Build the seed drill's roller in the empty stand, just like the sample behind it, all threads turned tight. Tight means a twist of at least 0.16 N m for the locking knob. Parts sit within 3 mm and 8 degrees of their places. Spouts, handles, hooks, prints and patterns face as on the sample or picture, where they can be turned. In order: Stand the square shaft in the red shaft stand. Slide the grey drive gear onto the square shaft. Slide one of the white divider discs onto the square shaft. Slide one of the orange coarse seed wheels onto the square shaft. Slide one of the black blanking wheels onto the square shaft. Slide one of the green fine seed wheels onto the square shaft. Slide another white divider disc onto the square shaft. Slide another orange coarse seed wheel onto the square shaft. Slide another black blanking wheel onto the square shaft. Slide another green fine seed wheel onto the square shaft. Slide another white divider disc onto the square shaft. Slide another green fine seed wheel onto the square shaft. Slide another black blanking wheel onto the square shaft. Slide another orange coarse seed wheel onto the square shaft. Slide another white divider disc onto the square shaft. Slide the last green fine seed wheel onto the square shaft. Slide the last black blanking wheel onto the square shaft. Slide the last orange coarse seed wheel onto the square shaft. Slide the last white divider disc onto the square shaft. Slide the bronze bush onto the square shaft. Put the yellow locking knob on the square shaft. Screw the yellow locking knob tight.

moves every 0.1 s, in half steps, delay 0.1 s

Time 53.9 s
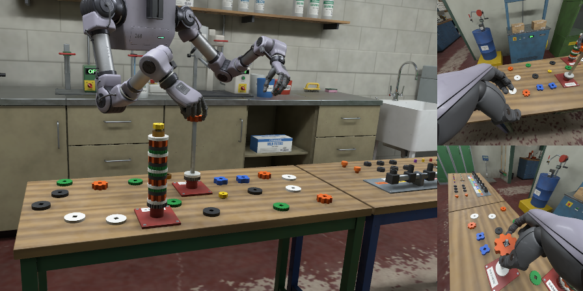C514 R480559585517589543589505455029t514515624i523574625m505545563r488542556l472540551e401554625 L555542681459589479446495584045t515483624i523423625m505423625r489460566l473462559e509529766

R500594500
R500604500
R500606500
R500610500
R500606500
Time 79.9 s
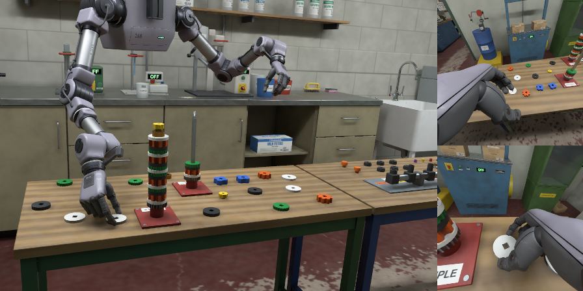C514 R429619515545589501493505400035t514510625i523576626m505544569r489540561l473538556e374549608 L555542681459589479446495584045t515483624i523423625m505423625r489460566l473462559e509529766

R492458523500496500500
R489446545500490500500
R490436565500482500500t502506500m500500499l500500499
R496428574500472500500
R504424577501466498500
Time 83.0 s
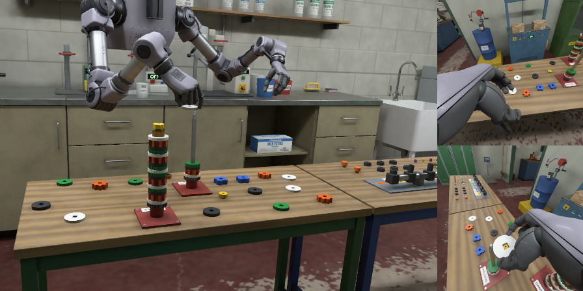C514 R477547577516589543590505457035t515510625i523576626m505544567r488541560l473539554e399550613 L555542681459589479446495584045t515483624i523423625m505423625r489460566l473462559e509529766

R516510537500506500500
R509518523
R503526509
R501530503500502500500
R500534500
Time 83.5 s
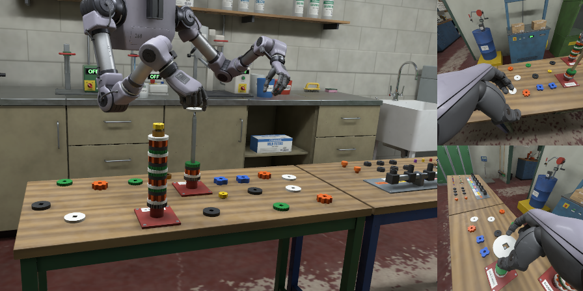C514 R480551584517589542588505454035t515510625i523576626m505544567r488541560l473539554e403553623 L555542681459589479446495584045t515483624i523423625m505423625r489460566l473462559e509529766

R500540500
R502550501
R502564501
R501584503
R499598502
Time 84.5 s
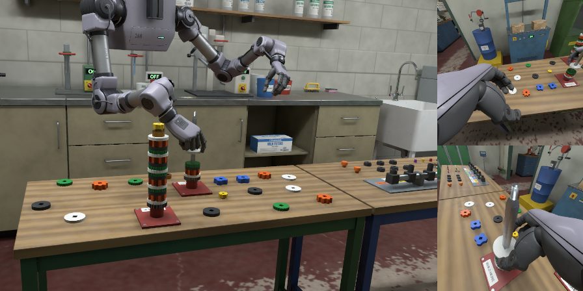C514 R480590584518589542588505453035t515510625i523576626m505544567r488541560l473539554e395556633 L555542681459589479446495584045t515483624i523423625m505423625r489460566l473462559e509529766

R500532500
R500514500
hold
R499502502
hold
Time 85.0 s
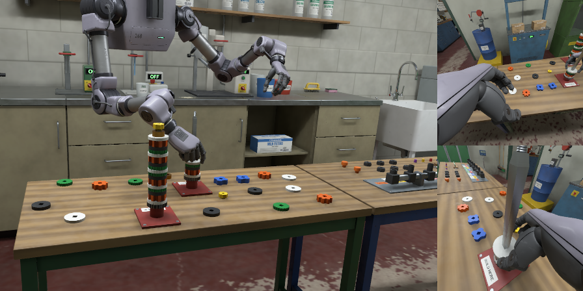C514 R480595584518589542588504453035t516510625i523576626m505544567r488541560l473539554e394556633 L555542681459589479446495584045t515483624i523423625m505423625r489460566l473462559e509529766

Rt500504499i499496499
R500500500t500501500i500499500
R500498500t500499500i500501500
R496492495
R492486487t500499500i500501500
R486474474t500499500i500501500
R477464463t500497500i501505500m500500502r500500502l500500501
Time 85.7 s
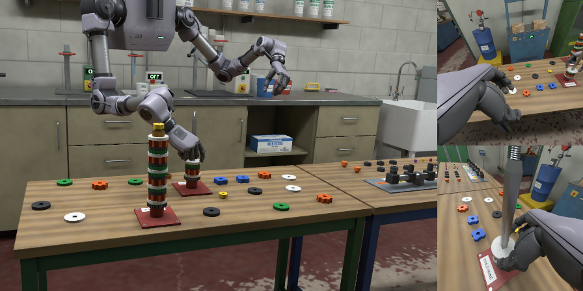C514 R479593582518589542588505453037t516509625i523578626m505544567r488541560l473539554e393556631 L555542681459589479446495584045t515483624i523423625m505423625r489460566l473462559e509529766

R461466462t500494500i501509500m500500504r500499504l500499503
R440476467t500495500m500500506r500499505l500499504
R419492477502502501500t499498500l500499504
R403506483502504501500t499501500m500500503r500500502l500500503
R393518491500506500500t499503500r500500501
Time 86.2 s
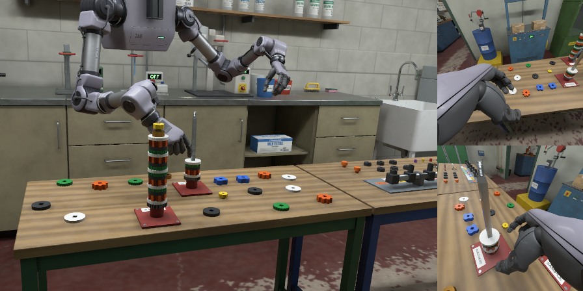C514 R462588574518589542587505452046t515504625i524587626m505544573r489540565l473537559e373554621 L555542681459589479446495584045t515483624i523423625m505423625r489460566l473462559e509529766

R391524497500506500500t500502500m500500501r500500501
R396528500500506500500
R398530501
R396534504500506500500
R395538506500506500500
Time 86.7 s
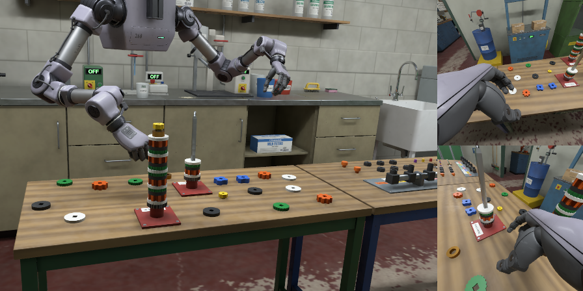C514 R435595574520589540585505447044t515506625i524587626m505544574r489540566l473538559e340540616 L555542681459589479446495584045t515483624i523423625m505423625r489460566l473462559e509529766

R401540508501506498500
R399544507501506498500
R401546508
R410546509500504500500
R423546506
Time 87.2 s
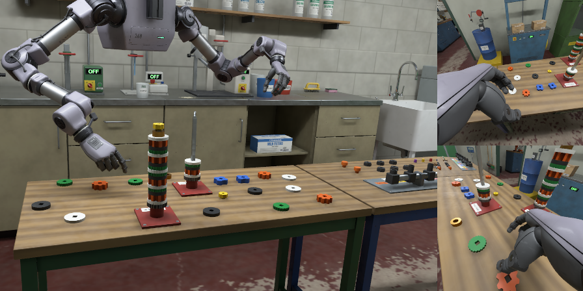C514 R412605576522589540583504444044t515506625i524587626m505544574r489540566l473538559e324525613 L555542681459589479446495584045t515483624i523423625m505423625r489460566l473462559e509529766

R441542506
R464534503
R483524503
R494514501
hold
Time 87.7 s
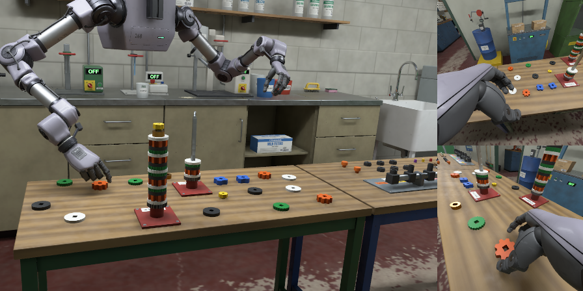C514 R401614577523589540582504443044t515506625i524587626m505544574r489540566l473538559e321521613 L555542681459589479446495584045t515483624i523423625m505423625r489460566l473462559e509529766

hold
hold
R501516498i500499500
R501532498t500503500i500496500
R502530501
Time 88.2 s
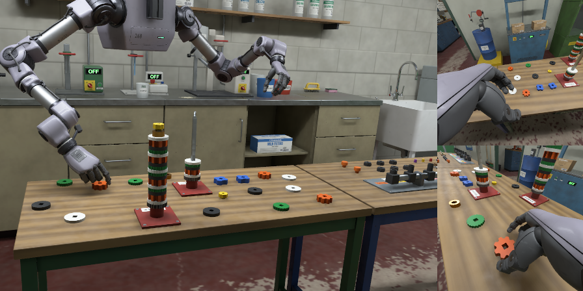C514 R401616577522589540582505443044t515506625i524586626m505544574r489540566l473538559e322522614 L555542681459589479446495584045t515483624i523423625m505423625r489460566l473462559e509529766

R502516501t500503500i500496500
Rt500503500i500496500
Ri500495500
Rt500502500i500495500
Rt500503500i500495500
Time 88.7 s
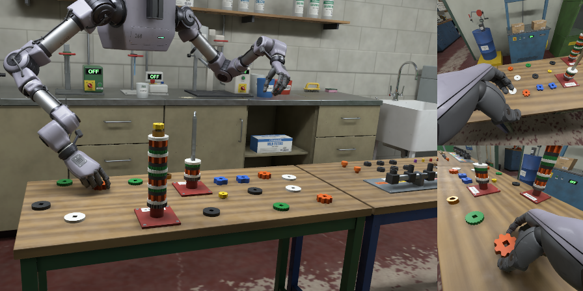C514 R401619577523589540582505443036t515510625i523578626m505544574r489540566l473538559e324527616 L555542681459589479446495584045t515483624i523423625m505423625r489460566l473462559e509529766

Rt500503500i500495500
Rt500503500i500494500
Rt500504500i500494500
Rt500501500i500497500
Rt500506499i499494498m500500499r500500499l500500499
Rt501511499i499490498m500500497r500500497l500500497
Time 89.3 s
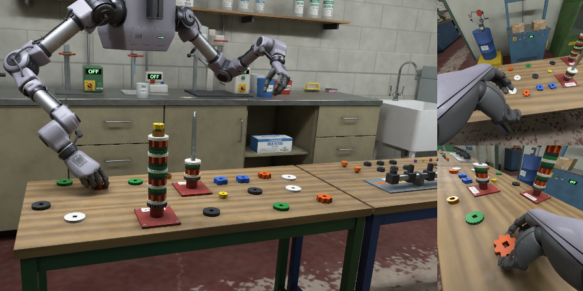C514 R401619577522589540582505443031t515512625i523573626m505544574r489540566l473538559e324527616 L555542681459589479446495584045t515483624i523423625m505423625r489460566l473462559e509529766

Ri499491498
Rt501512499i499490498m500500497r500500497
Ri499489498m500500497r500500497l500500498
Rm500500497l500500498
R500492500t502511499m500500497r500500497l500500498
R500480500m500500497r500501497l500501498
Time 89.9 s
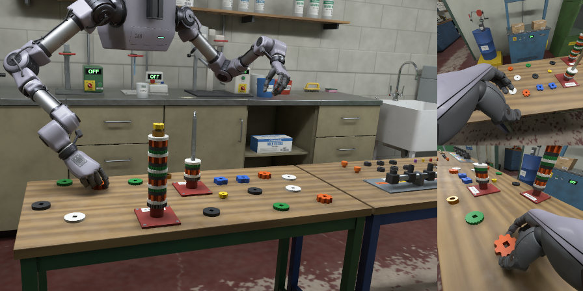C514 R401619577522589540582505443030t514513624i523573626m505544568r489540561l473538555e324526616 L555542681459589479446495584045t515483624i523423625m505423625r489460566l473462559e509529766

R508466498
R521454497m500500497r500501498l500501498
R542442495
R558430493m500501497r500501498l500501498
R570424492
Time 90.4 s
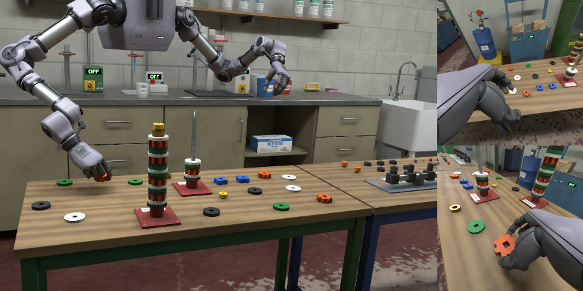C514 R407608576522589540582505443030t514513624i523573626m505544564r488541557l473539552e321521612 L555542681459589479446495584045t515483624i523423625m505423625r489460566l473462559e509529766

R576424491
R580426492500500500500
R579428493
R582426493500498500500
R582426493
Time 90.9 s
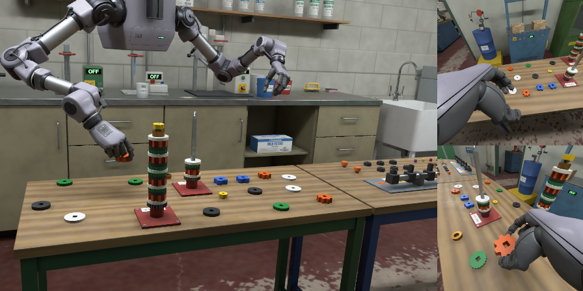C514 R426589574522589540582505443030t514513624i523572626m505545563r488542556l472540551e328527609 L555542681459589479446495584045t515483624i523423625m505423625r489460566l473462559e509529766

R582428493
R581428494
R581430494501498498500
R583428495
R583430495500498500500
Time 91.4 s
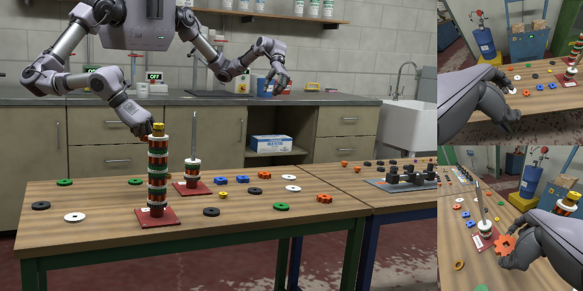C514 R447571573522589540583505444030t514513624i523572626m505545563r488542556l472540551e350541608 L555542681459589479446495584045t515483624i523423625m505423625r489460566l473462559e509529766

R583430498
R582430500
R577432504
R568440507
R555450511
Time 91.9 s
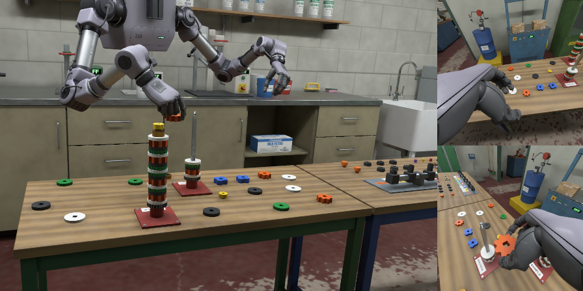C514 R468553573521589540583505445030t514513624i523572626m505545563r488542556l472540551e384550610 L555542681459589479446495584045t515483624i523423625m505423625r489460566l473462559e509529766

R535468512
R519482511
R509492508
hold
R500500500
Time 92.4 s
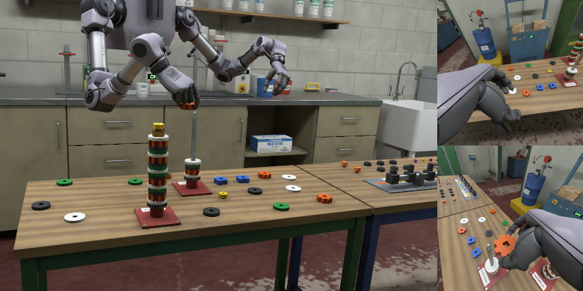C514 R475547575521589540583505445030t514513624i523572626m505545563r488542556l472540551e395551613 L555542681459589479446495584045t515483624i523423625m505423625r489460566l473462559e509529766

hold
R500500500
R504500508500498500500t503511499r500501500l500501500
R510500517
R519500532
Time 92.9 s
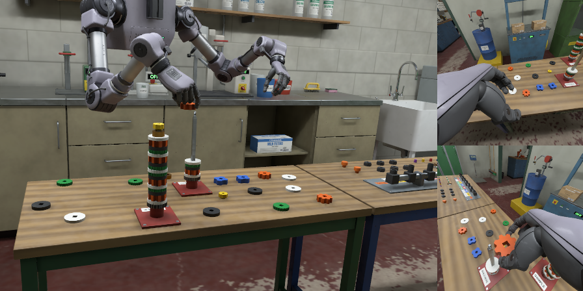C514 R476547576521589540584505446030t515513624i523572626m505545563r488543556l472540551e397551614 L555542681459589479446495584045t515483624i523423625m505423625r489460566l473462559e509529766

R525504541500498500500
R523510537
R515516524
R507524512
R502530504
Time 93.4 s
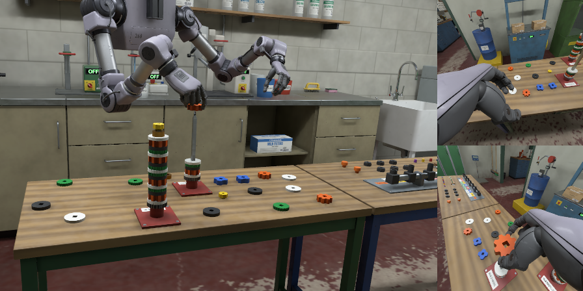C514 R480549584521589540584505446030t516513624i523572626m505545563r488543556l472541551e405553625 L555542681459589479446495584045t515483624i523423625m505423625r489460566l473462559e509529766

R500536500
R500538500
R500546500
R499558502
R499576502
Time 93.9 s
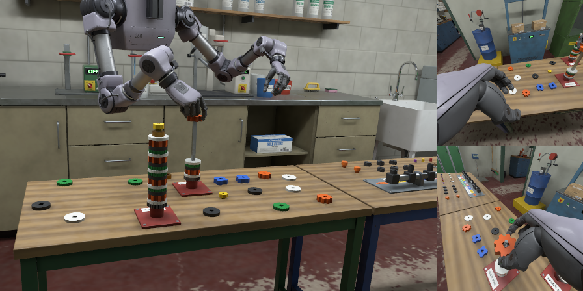C514 R480561584521589541584505446030t516513624i523572626m505545563r488543556l472541551e401555630 L555542681459589479446495584045t515483624i523423625m505423625r489460566l473462559e509529766

R500594500
R500602500
R499602502
R499590502t500511499
R500574500
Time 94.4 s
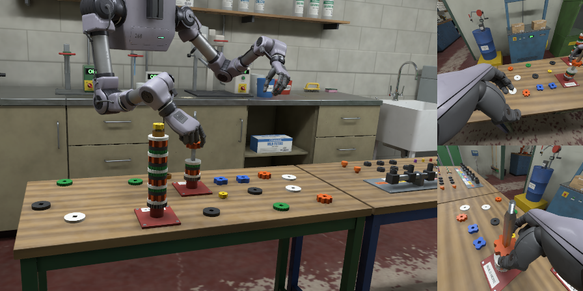C514 R480583584520589541584505447030t516513624i523572626m505545563r488543556l472541551e396556634 L555542681459589479446495584045t515483624i523423625m505423625r489460566l473462559e509529766

R500552500
R500532500
hold
R500504500
hold
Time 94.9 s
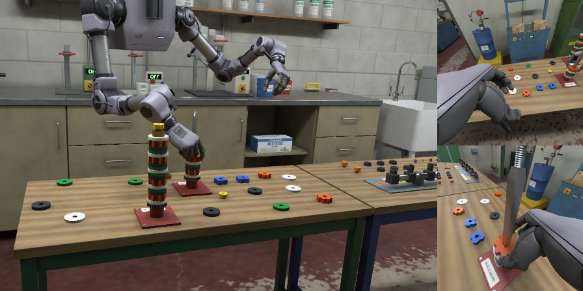C514 R480593584521589541584505446031t515513624i523572626m505545563r488543556l472541551e394557636 L555542681459589479446495584045t515483624i523423625m505423625r489460566l473462559e509529766

hold
R500502500t501509499i499492498
R500500500t501503500i500497500
R496494495t500499500i500501500
R492486487
R484476477t500499500i500501500
R480470469t500499500i500501500
R465476467t500497500i500504500m500499502r500499502l500499502
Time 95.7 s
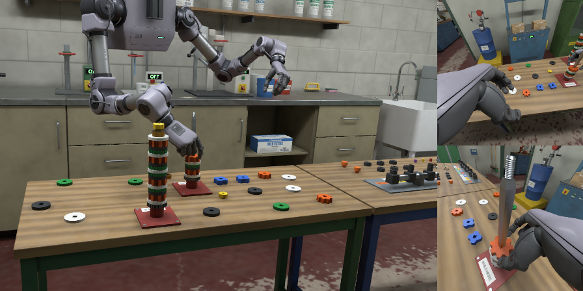C514 R477589580521589540584505446033t515511624i523574626m505545563r488543556l472541551e391556631 L555542681459589479446495584045t515483624i523423625m505423625r489460566l473462559e509529766

R451488465t500495500i501509500m500499506r500499505l501498505
R426502460t500495500i501509500r500499505l501498506
R410508454500504500500t500498500m500500506r500499505l500498505
R400514452500506500500m500500506r500499505l500499503
R399516453500506500500t500502500r500499504l500500502
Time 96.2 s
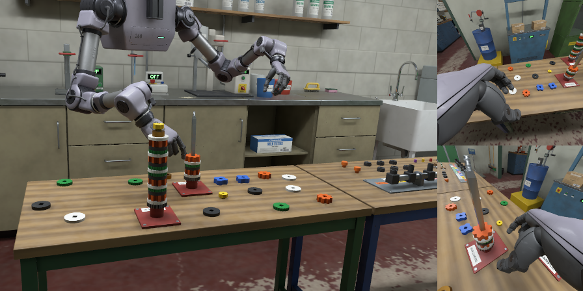C514 R459589570521589540583505445042t515507624i524584626m505544571r489541563l473538558e369552619 L555542681459589479446495584045t515483624i523423625m505423625r489460566l473462559e509529766

R397520452500506500500m500500503r500499503
R397520452500506500500l500500501
R396522454500508500500m500500501
R396524454500508500500
R396526454500508500500
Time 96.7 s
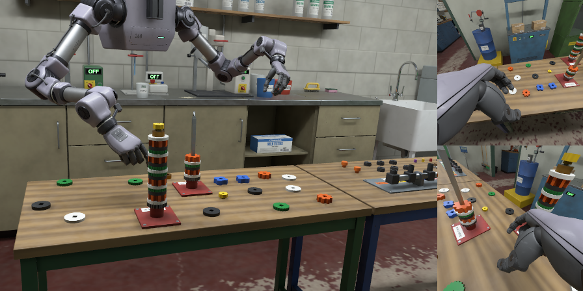C514 R432594558524589538580505440040t515508624i524584626m505544574r489540566l473538559e341535606 L555542681459589479446495584045t515483624i523423625m505423625r489460566l473462559e509529766

R396526454500508500500
R395526456500510500500
R398526455500508500500
R398528455500508500500
R399528456502508501500
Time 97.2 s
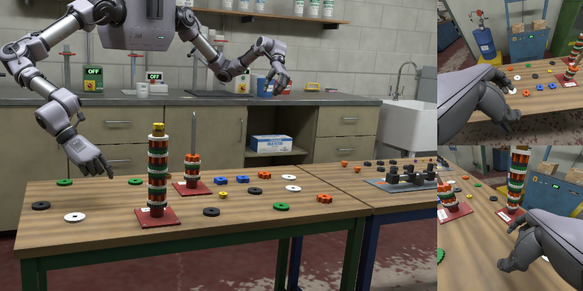C514 R409600547526589537576505435040t515508624i524584626m505544574r489540566l473538559e329519599 L555542681459589479446495584045t515483624i523423625m505423625r489460566l473462559e509529766

R396530457502508501500
R398530458500506500500
R403532458500504500500
R404536460500504500500
R417538466500504500500
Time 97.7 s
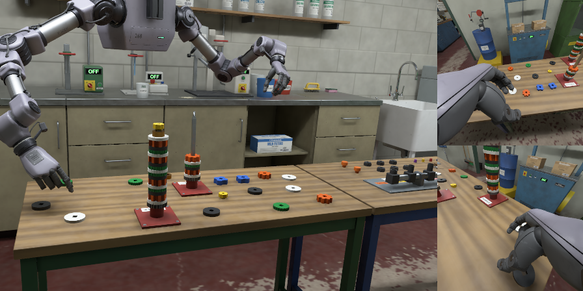C514 R380609535529589535571505430040t515508624i524584626m505544574r489540566l473538559e330514593 L555542681459589479446495584045t515483624i523423625m505423625r489460566l473462559e509529766

R432536471
R455530481
R475524490
hold
R498506499
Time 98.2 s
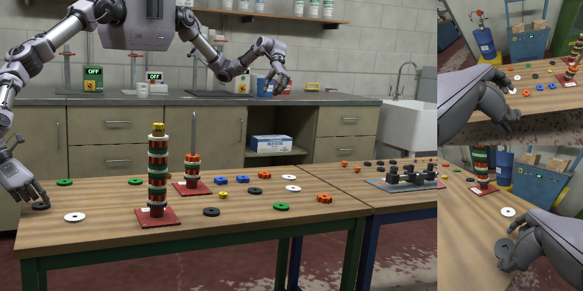C514 R370616531529589535571505429040t515508624i524584626m505544574r489540566l473538559e339521592 L555542681459589479446495584045t515483624i523423625m505423625r489460566l473462559e509529766

hold
hold
R503512499i500499500
R503524499t500503500i500496500
R504524501
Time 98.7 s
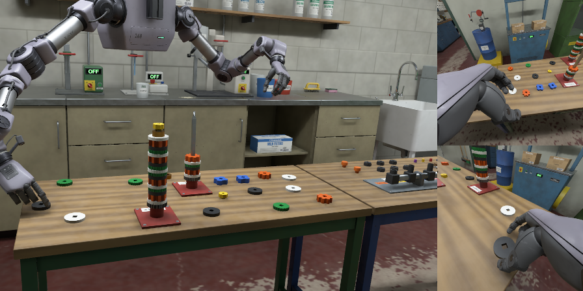C514 R370618530529589535571505429039t515509624i524583626m505544574r489540566l473538559e342524591 L555542681459589479446495584045t515483624i523423625m505423625r489460566l473462559e509529766

R502514501t500503500i499495500
Rt500503500i499495500
R499502502i500495500
Rt499503500i499494500
Rt499504500i499494500
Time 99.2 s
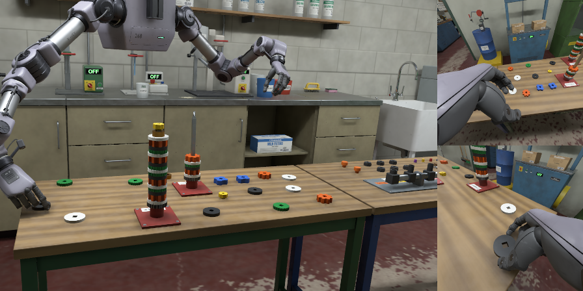C514 R370620530529589535571505429033t515512624i523577626m505544574r489540566l473538559e344525591 L555542681459589479446495584045t515483624i523423625m505423625r489460566l473462559e509529766

Rt500504500i500494500
Rt500502500i500496499
Rt500507499i499493498m500500498r500500498l500500498
Ri499492498m500500497r500500497
R499494502t500508500m500500497l500500497
